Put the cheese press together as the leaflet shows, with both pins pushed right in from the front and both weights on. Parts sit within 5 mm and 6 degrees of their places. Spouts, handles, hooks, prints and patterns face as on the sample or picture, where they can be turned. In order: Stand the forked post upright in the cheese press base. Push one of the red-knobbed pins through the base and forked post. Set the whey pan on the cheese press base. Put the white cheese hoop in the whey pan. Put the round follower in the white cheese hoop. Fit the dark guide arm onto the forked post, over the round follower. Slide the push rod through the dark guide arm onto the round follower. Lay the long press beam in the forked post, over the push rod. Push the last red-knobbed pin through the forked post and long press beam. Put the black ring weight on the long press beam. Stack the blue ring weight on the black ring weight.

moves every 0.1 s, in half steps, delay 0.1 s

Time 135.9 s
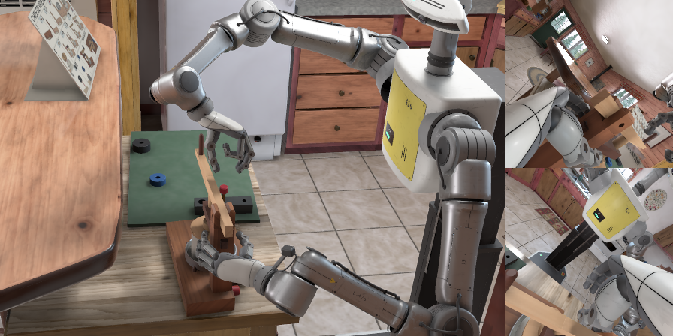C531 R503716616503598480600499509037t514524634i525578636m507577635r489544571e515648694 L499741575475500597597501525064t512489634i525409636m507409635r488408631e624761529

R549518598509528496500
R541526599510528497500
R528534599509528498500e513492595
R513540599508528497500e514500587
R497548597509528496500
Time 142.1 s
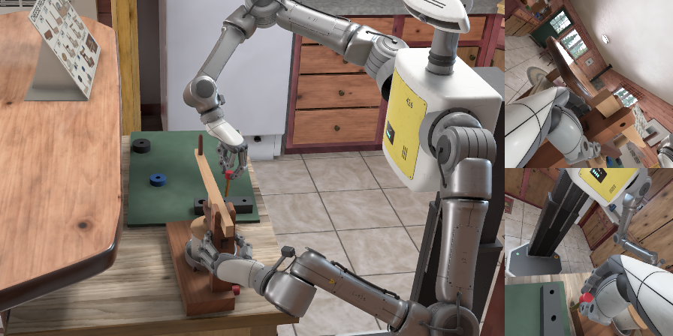C531 R502748660491599487580499440014t516535634i526564635m507567635r489546560e522658745 L499741575476500597597501524042t514478634i527420635m507420635r489420631e623761529

R528478457472522516500t501528489 L504516502500500497500t503466490
R528480457472522516500t501526490i497487495 Lt503467490
R528482454472522516500t501526490 Lt503467490
R528484454472522516500t501525490i498488495m500485493 Lt503467490
R530484453472522516500t501525490 Lt503467490
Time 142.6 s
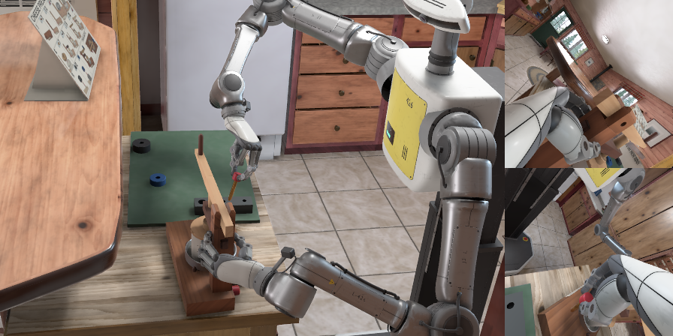C531 R508743649474592470568495427014t516535634i525564635m506567636r489546560e526660753 L499742575475499597597500525042t514478634i527420635m507420635r489419631e623761530

R530484453470522517500t500525490 Lt503467490
R530486453470522517500t500525490 Lt503467490
R530486453470522517500t500525490 Lt503467490
R529488451472522516500t500525490 Lt503467490
R528488450472522516500t500526490 Lt503467490
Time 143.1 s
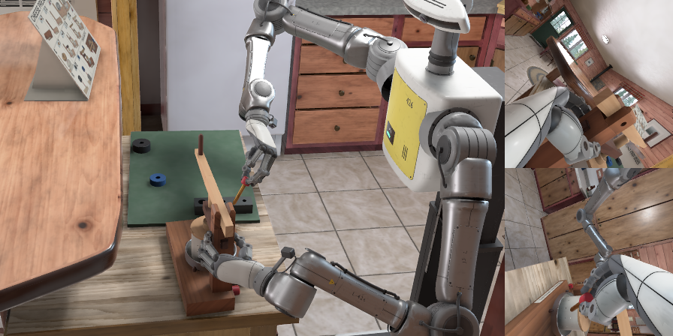C531 R514739636455577456553484417014t516535634i526563635m506567635r489546560e528670758 L499742575475499597597500525042t514478634i527420635m507420635r489419631e623761530

R528490450471522519500t500526490 Lt503467490
R529490449471522519500t500525490 Lt503467490
R529490449470522517500t500525490 Lt503467490
R528490447472522516500t500525490 Lt503467490
R528490447473522517500t500526490 Lt503467490
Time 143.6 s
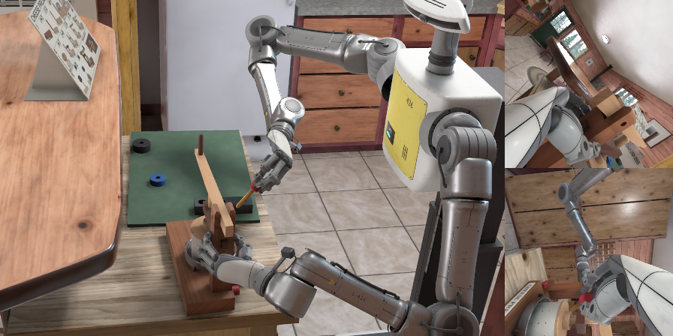C531 R520735623435557450540469413014t516535634i526563635m506567635r489546560e523688750 L499742575475500597597500525042t514478634i527420635m507420635r489419631e623761530

R528492447471522519500t500526490 Lt503467490
R525492447471522519500t500526490m500484493 Lt503467490
R524492445473522517500t499526490 Lt503467490
R524492445473522517500t499525490e509598407 Lt503467490
R523492446473522517500t499525490e516590404 Lt503467490
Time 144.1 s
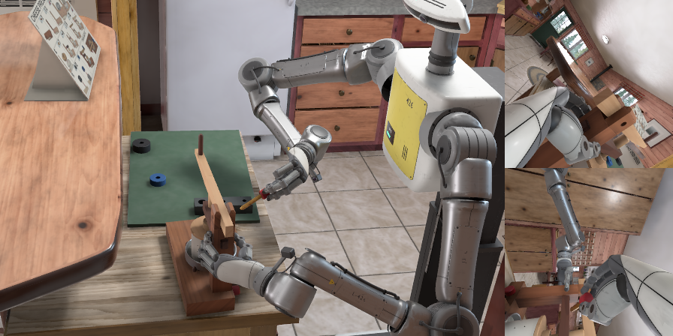C531 R526732609418534454528453416014t516535634i526563635m506567636r489546560e520714730 L499742575475499597597500525042t514478634i527420635m507420635r489419631e623761530

R521492445472522516500t499525490e523584403 Lt503467490
R519492444472522516500t499526490i497489496e529576404 Lt503467490
R516494444473522517500t499526490e533564406 Lt503467490
R511494445475520516500t499526490e535552410 Lt503467490
R504492445479518513500t499526490e530536419 Lt503467490
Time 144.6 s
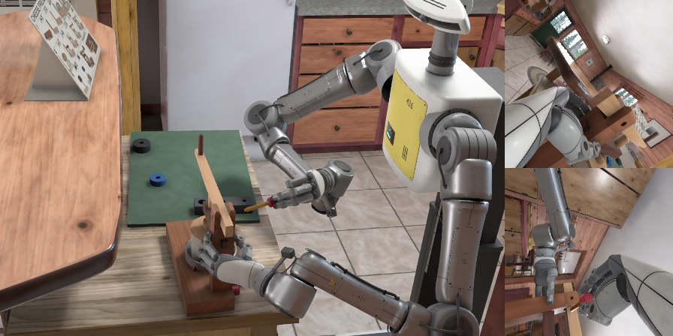C531 R530729595407511466520437425014t516535634i526563635m506566636r489546560e526735705 L499742575475499597597500525042t514478634i527420635m507420635r489419631e623761530

R494492448484514509500t499526490e521520430 Lt503467490
R487494462490508507500t499526490 Lt503467490
R483496480t499526490 Lt503467490
R486498495t498526490 Lt503467490
R493498500t498525490 Lt503467490
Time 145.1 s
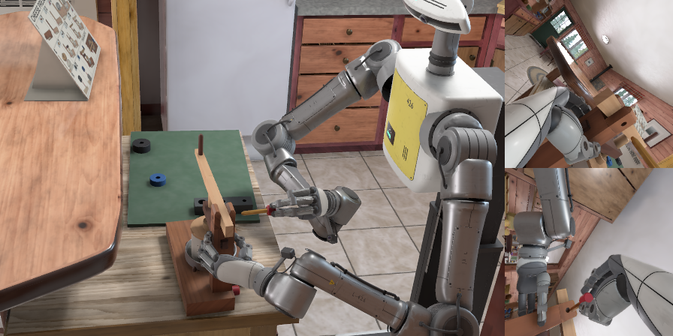C531 R528727584403500475517429432014t516535634i525563635m506566636r489546560e531740690 L499742575475499597597500525042t514478634i527420635m507420635r489419631e623761530

Rt498525490 Lt503467490
Rt498526490m500485492 Lt503467490
Rt498526490m500484492 Lt503467490
R500500500t498526490 Lt503467490
R496502498500498503500t498527489i498488495 Lt503467490
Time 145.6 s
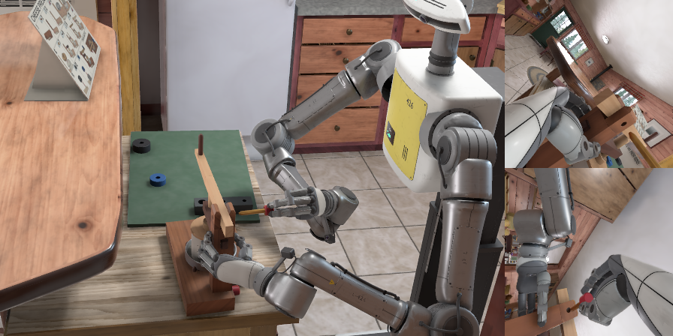C531 R527727584403500475518429432014t516535634i525563635m506566635r489546560e531740690 L499742575475499597597500525042t514478634i527420635m507420635r489419631e623761530

R492502496498498504500t498527489 Lt503467490
R492502496498498504500t498527489 Lt503467490
R492500496498498504500t498527489 Lt503467490
R489500498t498527489 Lt503467490
R489498498t498528489 Lt503467490
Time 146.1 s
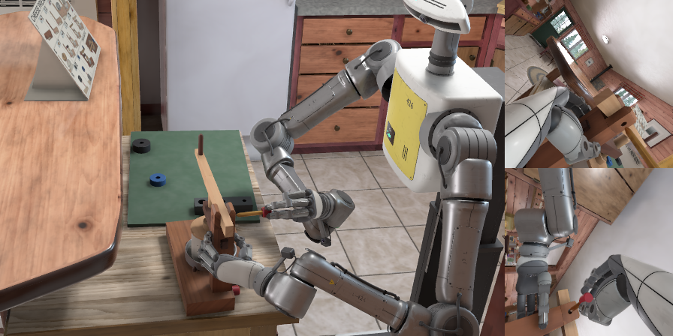C531 R526728582404497474521429433014t516535633i526563635m506566635r489546560e530739690 L499742575475499597597500525042t514478634i527420635m507420635r489419631e623761530

R490498500t498528489 Lt503467490
R492500499t497528489 Lt503467490
R490500500t497528489 L507514502t503467490
R489498498t497528489 L511514505t503467490
R486498498t497527489 L514514505t503467490
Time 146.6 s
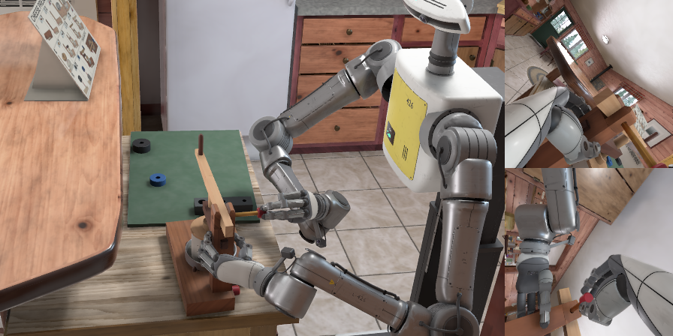C531 R523728582404497473521429433014t516535633i526563635m506566635r489546560e530738691 L499742575475499597597500525042t514478634i527420636m507419635r489419631e623761530

R486500498t497528489 Lt503468490r500505499
R484498499t497528489m500483492e492490499 Lt503469490
R484498499t497528489i497488496e492488499 Lt503469490r500506499
R484498499t497528489 Lt503469490r500505499
R486498498t497528489 Lt503469490
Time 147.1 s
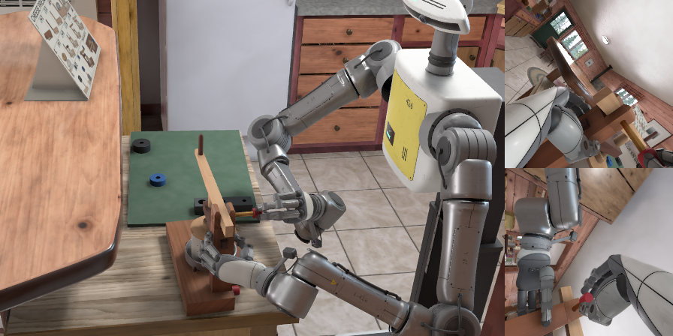C531 R520728581404497473521429433014t516535633i526563635m506566635r489546560e528737691 L500742575475499597597501525042t514475634i527417636m507417636r489417632e624761530

R484498499t496528489m500484492 Lt503469490
R484498499t496527489 Lt503470490
R484498499t496527489 Lt503470490
R484498499t496527489 Lt503470490
R483498497t496527489 Lt503470490
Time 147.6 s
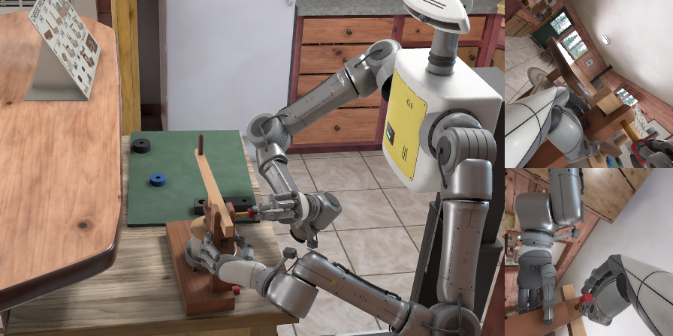C531 R518728580404497473521429433014t516534633i525563635m506566635r489546560e528736691 L500742575475499597597501525042t514475634i527417636m507417636r489416632e624761530

R483498497t496528489 Lt503470490
R484498499t496528489 Lt503470490
R484498499t496528488 Lt503470490
R484498499t496528488 Lt503470490
R484498499t496528488 Lt503470490
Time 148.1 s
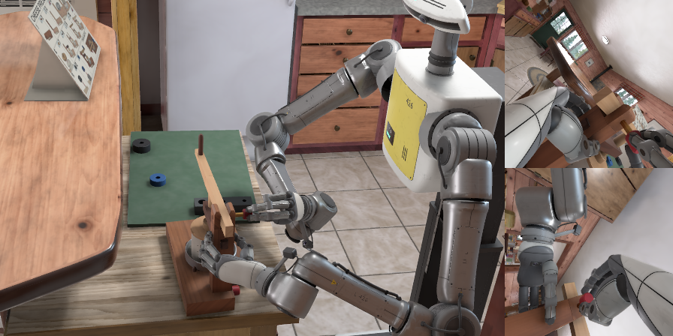C531 R514728579404497473521429433014t516534633i525563635m506566635r489546560e527735691 L500742575475499597597501525042t514475634i527417636m507417636r489416632e624761530

R484498499t496529488i498487495m500483492 Lt503470490
R484498499t496530488 Lt503470490
R484498499t496530488 L511514505t503470490
R484500499t496530488 Lt503470490
R484500499t495530488e493488498 L514514505t503470490
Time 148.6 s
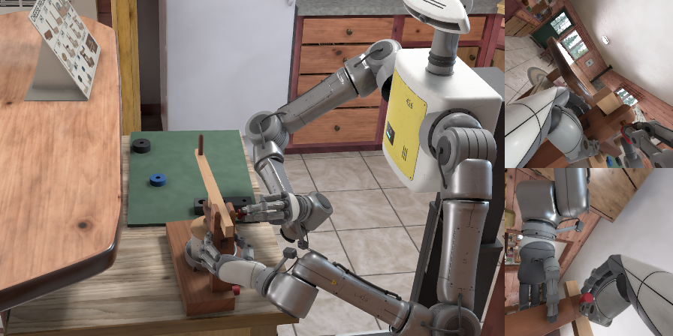C531 R511728579404497473521429433014t516534633i526563635m507566635r489546560e527734691 L500742575475499597597501525042t515474634i527417636m507416636r489416632e624761530

R484498499t495529488 L514514505t503470490r500505499
R484498499t495529488m499484492 L514514505t502471490
R484498499t495529488 L515514507t502471490
Rt495529488 L515514507t502472490r499505499
R486500501t495530488m500483492 L515514507t502473491i496527494r499505499
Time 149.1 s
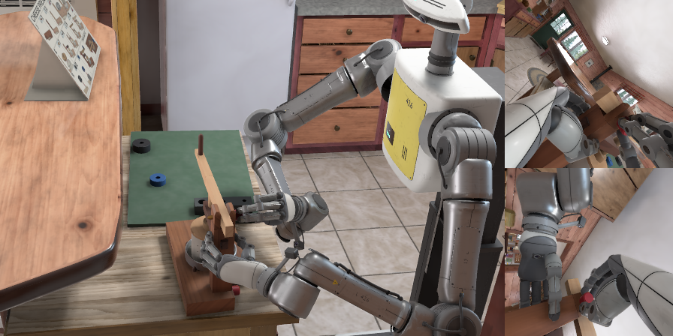C531 R509728578404497473521429433014t516534633i526563635m506566635r489546560e526733691 L501742575474499597597501526042t515472633i527414636m508414636r489413631e625761530

R483500500t495530488 L515514507t502474491
Rt495530488 Lt502474491r500505499
R483500500t503531488i497486494m498484493 Lt502475491r500505499
R484500499t503531488 Lt502475491
R487500499t503531488 L508512504t502476491
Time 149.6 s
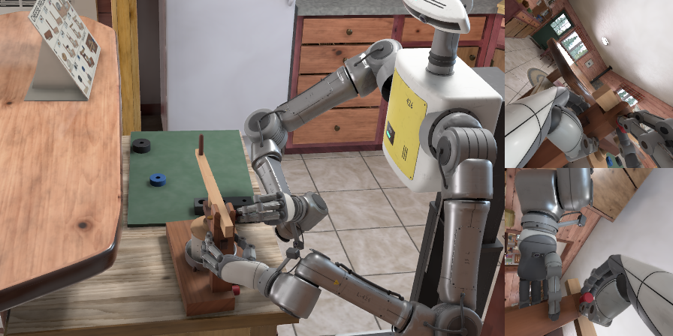C531 R509728578404497473521429433014t516534633i526563635m508566635r489546560e526733691 L501742576474499597597501526042t515470633i528412636m508412636r489411631e626762530

R491500502t503531488 L504512505t502476491r500505500
R494498502t503531488 L500510503t502475491
R497498502t503530487 L497510502t502475491
R500498503t503531487 L496510501t502473491r499505500
Rt503530487 L496510501t502471490i496525495m499515496
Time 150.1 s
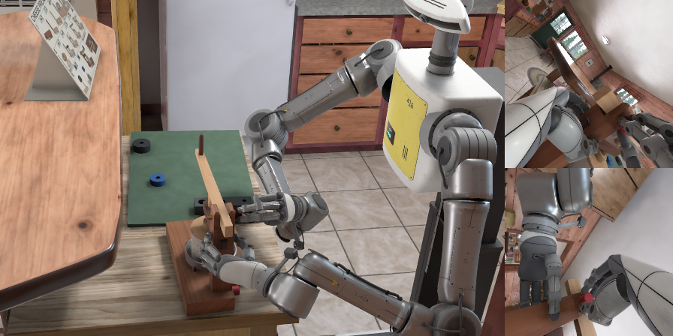C531 R509728578404497473521429433014t516535633i526563635m506566635r489546560e526733691 L500742575475499597597501525042t515473633i527415636m508415636r489414631e624761530

Rt503530487 Lt503470490i496523495m499514497
Rt503530488 Lt503470490m499512497r500503499
R501500502t503530488 Lt503470490
Rt503530488 Lt503469490
Rt502521492i498490496m500488495 L501508502t502478494i498515497m499509498r500502500
Rt500506498i499497499m500496499 L501504502500500500500t500493499i500504500m500502500r500501500
Rt500499500i500501500m500501500 L503500500t500501500i500499500m500499500r500499500
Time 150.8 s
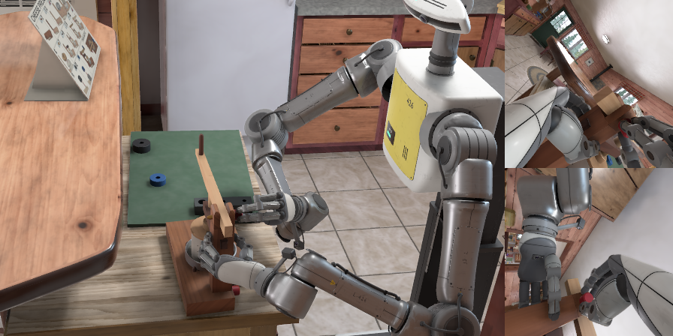C531 R509728578404497473521429433014t516534633i526563635m506566635r489546560e526733691 L500742575476500597597500524043t514476634i526417636m507417636r489416631e623761530

R501500502 L503498500
R505498504i500501500 L503498498i500499500m500499500r500498500
R515498507t500499500m500500499 L506498491t500500499i500499500m500499500
R527498510t500497500i500503500m500503500 L509496481t500502500i500497500m500497500r500496500
R544500520t499493500i500509500m500507500r500499504e506510505 L513496463t499508500i500494500m500494500r500493500
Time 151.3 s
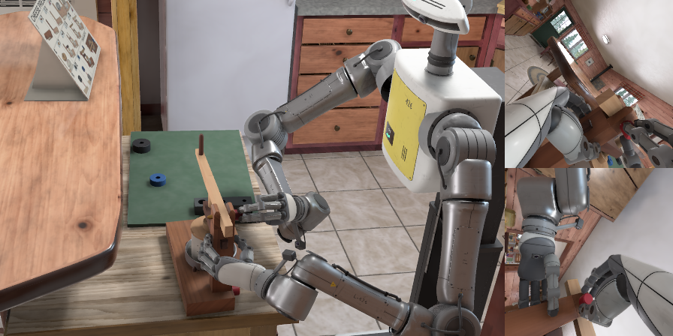C531 R511728579404497473521429433019t516532634i526565635m506569635r489546560e526734691 L500742573475499597597500525048t514479633i526415636m508415636r489414631e624761529

R552502537t498491500i500513500m501510500r500499506e507514517 L517496448t498510500i499495499m499495499r500494500
R539508563t498490500i500513500m501511500r500499507e503514545 L517496448493500498500t499507500i499498499m499498499r500497500
R521514586t498489500i500512500m501511500r500499506e499508573 L515492457485500496500t500502500i499501499m499501499r500501500
R500520604t498489500i500511500m500511500r500499505e496498592 L516488458476502495500i499502500r500502500
R484520611t498489500i500511500m500511500e496488602 L520484453471502494500r500503500
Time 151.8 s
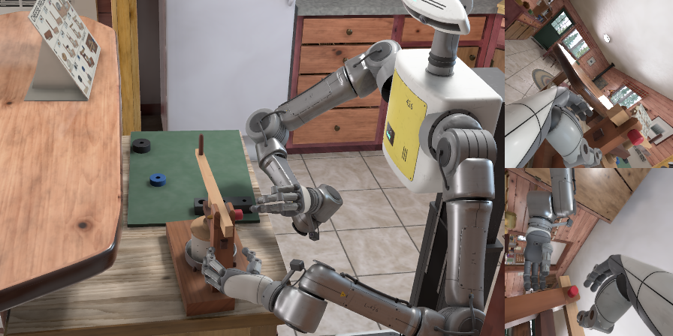C531 R520730593404497473521429433048t513518634i526582635m507583635r489544568e527737700 L504742561475507597597500525060t512487634i525411635m507411635r488409631e628757524

R476522609t498491500i500510500m500509500r500499502e497480607 L524480445465502493500m500501500
R472520607e503474605 L526480444465502493500
R467522606498502497500e509472603 L526480444464502492500
R464520606497506492500e512470598 L526480444464502492500
R463518604495510484500e519476590 L527480445462502493500
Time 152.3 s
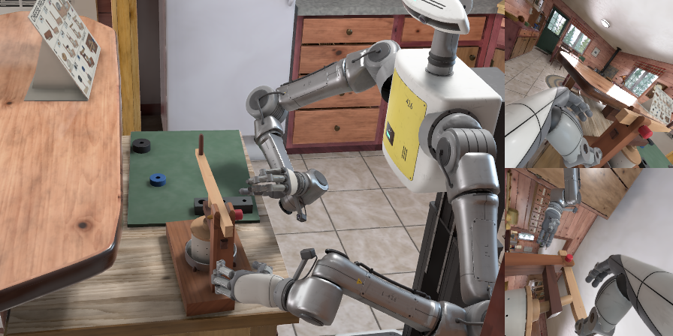C531 R512736624403499474518428433070t512508634i526594635m507594635r489543571e528729733 L510738544479540589597501523059t513486634i525412635m507412635r488411631e633738507

R460518601494514475500e527480584 L528480447465502493500
R459516600492518469500e530482578 L527478448465500493500
R459514597491518467500e530478575 L523480451468500494500
R458514595491518467500e530472572 L519484459474502495500
R457516594491518467500e530466568 L517486465479502495500
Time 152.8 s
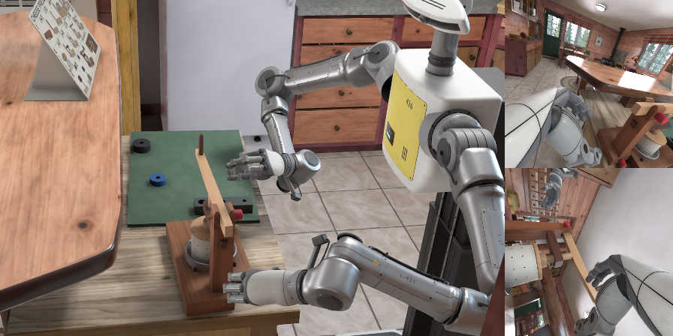C531 R502741647404522485492423437070t512508634i526594635m507594635r489543571e534725750 L516735531482564575598501522059t513487634i525412635m507412635r488411631e637725500

R455516595491520467500e530460565 L514490475488500497500
R453514594491520467500e531456562 L510494483494500499500
R453514594491518467500e530448558 L507496492
R451516593491518467500
R450514591491518467500
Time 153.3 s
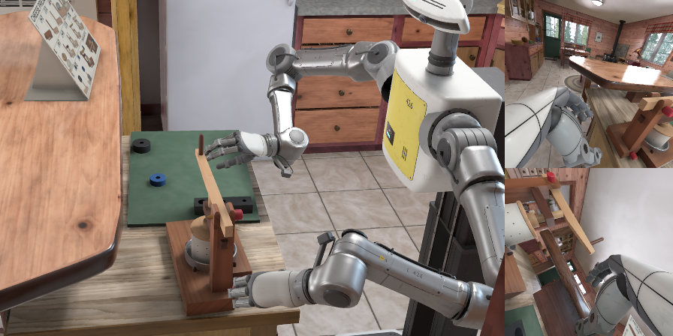C531 R489747672413550497459425447070t512508634i526594635m507594635r489543571e542713768 L519734525484570570598501522059t513486634i525412635m507412635r488411631e639719498

R449514592491518467500e530442545
R449516592492518469500e527438540
R446516592492518469500e525440534 L501498502
R445516590491516467500e522440526
R443516589491516467500
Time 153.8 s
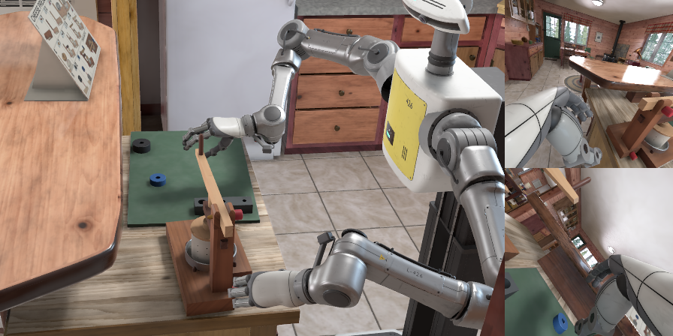C531 R476753696432573504431438462070t512508634i526594635m507594635r489543571e550698780 L519734525484570570598501521059t513486634i525412635m507412635r488411631e639719498

R443514589491518467500
R442516590491518467500
R439516589492518466500
R437518586492518466500e489466495
R436518585492518469500e481468487
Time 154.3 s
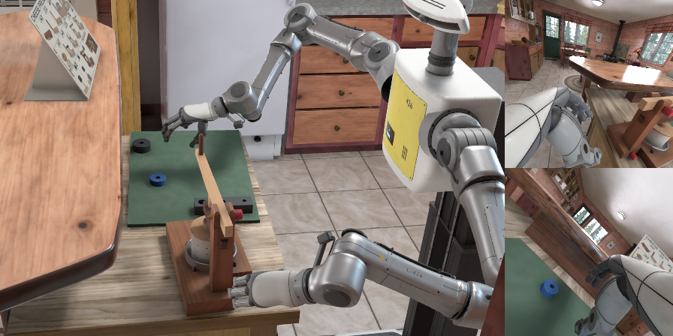C531 R459759722462592506409464481070t512508634i526594635m507594635r489543571e554684784 L519734525484570570598502522059t513486634i525412635m507412635r488411631e639720498

R434520583492516469500
R430522581492516466500
R428524578494518468500
R423520571493516470500
R425522563495514474500
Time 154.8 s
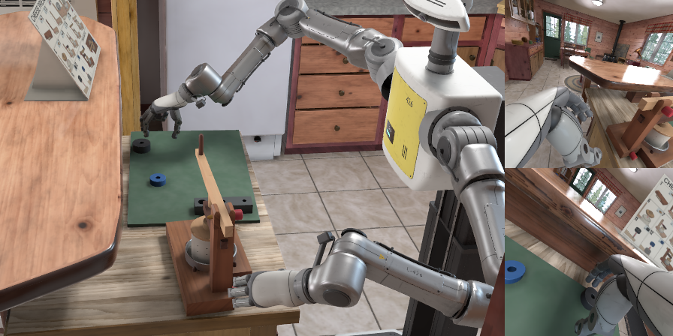C531 R443765741489599502401489496070t512508634i526594635m507594635r489543571e546678778 L519734525484570570598501522059t513486634i525412635m507412635r488411631e639719498

R430516544498510484500
R445512526501506492500e437498432
R462512513
R478508504
R492504499
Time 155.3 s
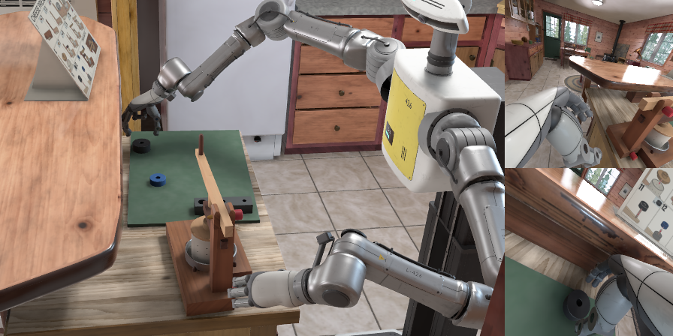C531 R428770749500600499400500502070t512508634i526594635m507594635r489543571e531675763 L518734525484570570598501521059t513486634i525412635m507412635r488411631e639719498

hold
R503500500
hold
hold
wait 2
R504500499 L503500500
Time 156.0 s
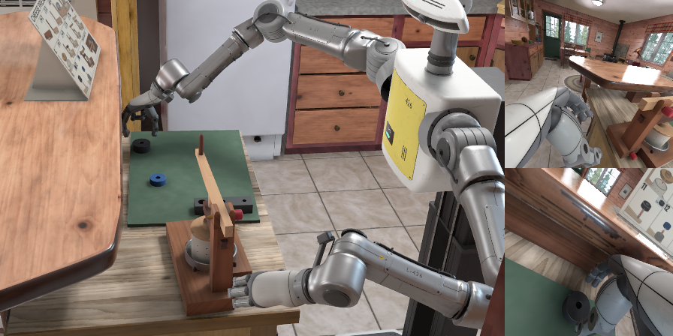C531 R427770749500600500400500502070t512508634i526594635m507594635r489543571e530676762 L519734525484570570598501521059t513486634i525412635m507412635r488411631e639719498

hold
hold
hold
R506508501
R507518502
R507532502
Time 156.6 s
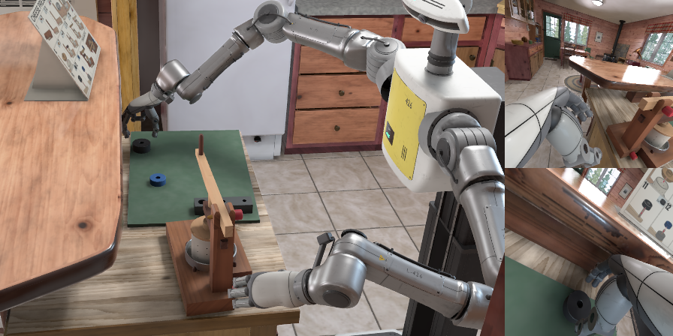C531 R428772749500600500400500502070t512508634i526594635m507594635r489543571e530678762 L519734525484570570598501521059t513486634i525412635m507412635r488411631e639719498

R504540502
R503536500
R503524500
R503510500
hold
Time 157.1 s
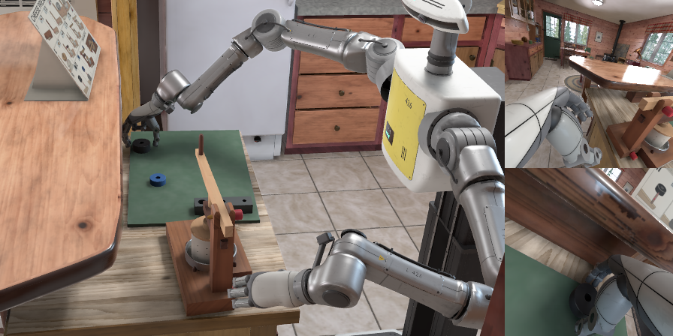C531 R428780749500600500400500502070t512508634i526594635m507594635r489543571e529684761 L518734525484570570598501521059t513486634i525412635m507412635r488411631e639719498

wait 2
Rt501503500i500497500m500498500
Rt501507500i500494500m500495500
Rt502510500i500490500m500491500
Rt502511500i500489500m500490500
Rt502511500i500489500m500489500
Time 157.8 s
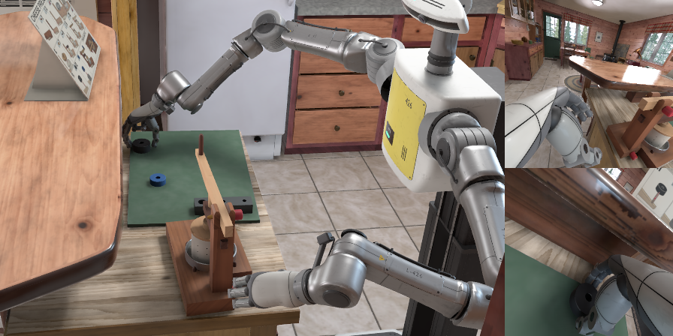C531 R428780749500600500400500502059t513514634i526588635m507589635r489543571e529684761 L519734525484570570598501521059t513486634i525412635m507412635r488411631e639719498

Rt500503500i500498500m500498499
Rt501517498i499493499m500493498r500500498
Rt502530493i498487498m500488496r500500497
R506496501t503534491i498484497m500485496r500500497
R504488499t503535490i498481496m500483495r500500497
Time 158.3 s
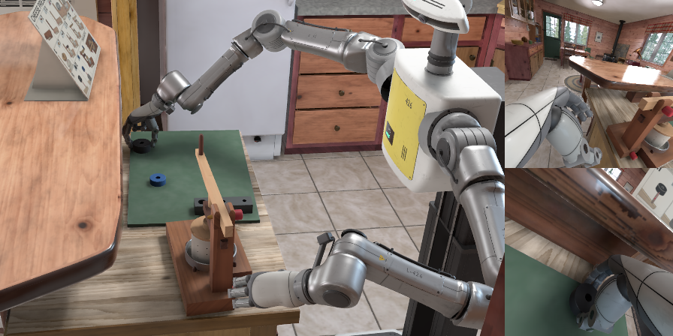C531 R428780749500600500400500502050t513518634i526584635m507584635r489543569e529684761 L519734525484570570598501521059t513486634i525412635m507412635r488411631e639719498

R507476500t503534491m500482495r500500497
R521462495t503534491r500500497
R539450486t503534490r500500497 L504496499
R554436468t503535490r500501497
R558424450t503535490r500501497e530450530 L504498499
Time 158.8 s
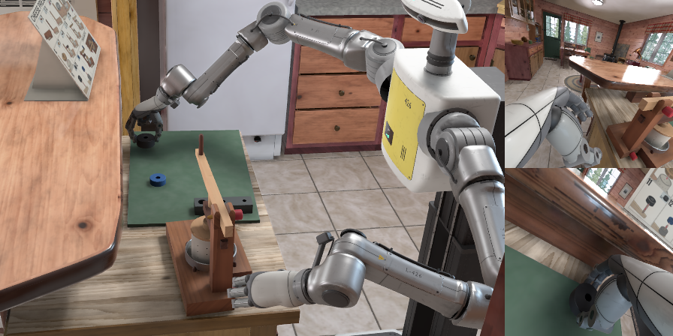C531 R433773747500600500400500502049t513519634i527584635m507584635r489543564e533679766 L518734525484570570598501521059t513486634i525412635m507412635r488411631e639719498

R556422434t503535490e524446519
R553424427499498498500t503535490r500501498e518452511
R548426423t503535490e514456505
R545426422t503535490r500501499e506462498
R544426421t503535490r500502499e502462493
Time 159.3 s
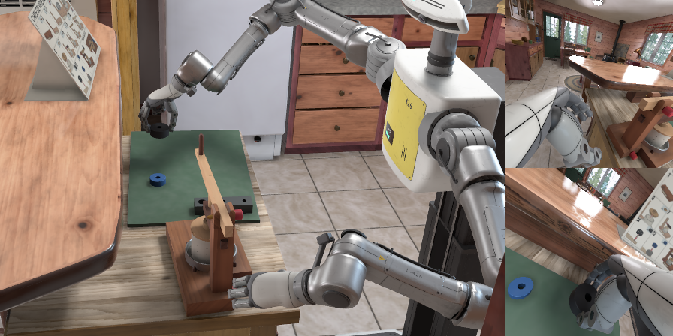C531 R447752728499600500400499501049t513519634i527584635m507584635r489545561e542665773 L518734525484570570598501521059t513486634i525412635m507412635r488411631e639719498

R544426418t503535490
R541428418t503535490
R540428416t503535490
R539430414t503535490
R538430413t503535490e481462467
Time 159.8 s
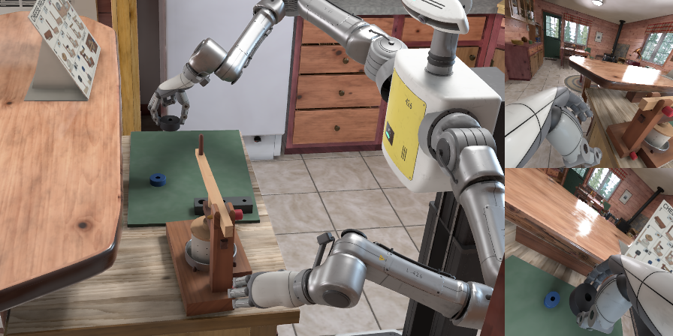C531 R457736709499600500400499501049t513519634i527584635m507584635r489547560e542658771 L518734525484570570598501521059t513486634i525412635m507412635r488411631e639720498

R538432413t503535490
R538432413t503535490
R538434413t503535490
R537434411t503535490
R535436412t503535490e473460446
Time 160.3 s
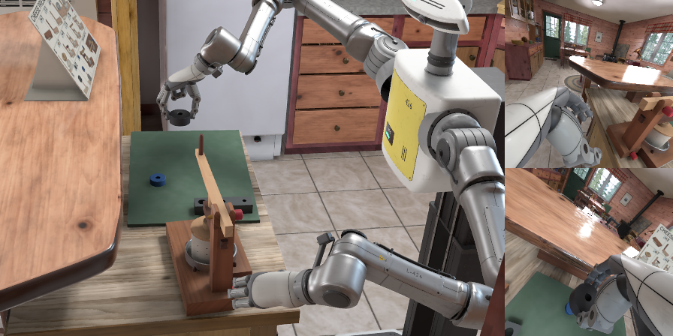C531 R466719686500600500400500501049t513519634i527584635m507584635r489547560e537649763 L519734525484570570598501521059t513486634i525412635m507412635r488411631e639720498

R535436412t503535490e473458440
R537438411t503535490e475458436
R538442410t503535490e475464432
R537442408500498500500t503535490e477464428
R535448410t503535490e479464424
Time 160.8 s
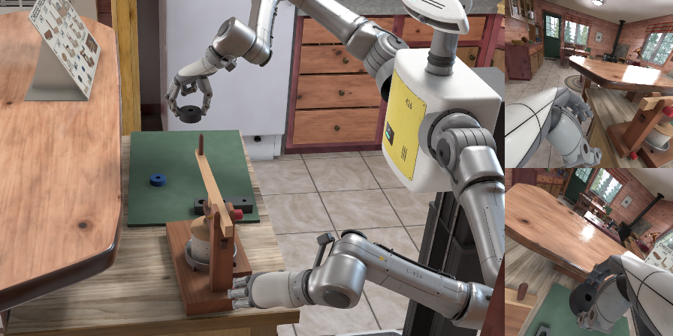C531 R476703659500600500400500501049t513519634i527584635m507584635r489547560e530637744 L519734525484570570598501521059t513486634i525412635m507412635r488411631e639719498

R534454411t503535490e480468423
R531466418t503535490e482474424
R526484434t503535490e483488436
R520502453t503535490e484498452
R512514476t503535490e488508469
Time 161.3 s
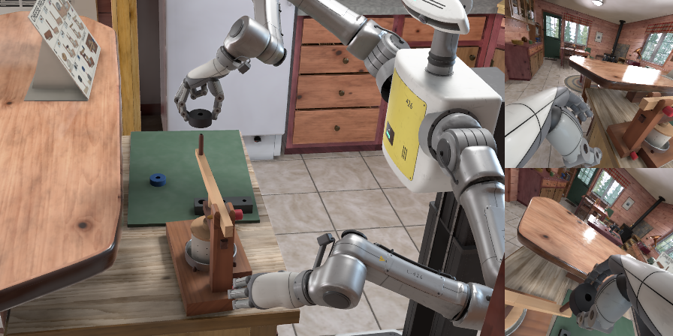C531 R482697640500600500400500501049t513519634i527584635m507584635r489547560e527631729 L519734525484570570598501521059t513486634i525412635m507412635r488411631e639719498

R506516491t503535490e491510484
Rt503535490e494508495
R502500503t503535490
Rt503535490m500483496
Rt503535490
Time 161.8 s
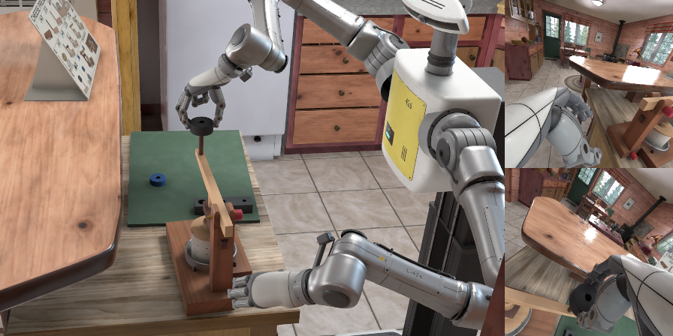C531 R483700638500600500400500501049t513519634i527584635m507584635r489547560e525633725 L518734525484570570598501521059t513486634i525412635m507412635r488411631e639719498

Rt503535490
Rt503535490i497481496
R502494506t504535490m499483495
Rt504535490
Rt504535490
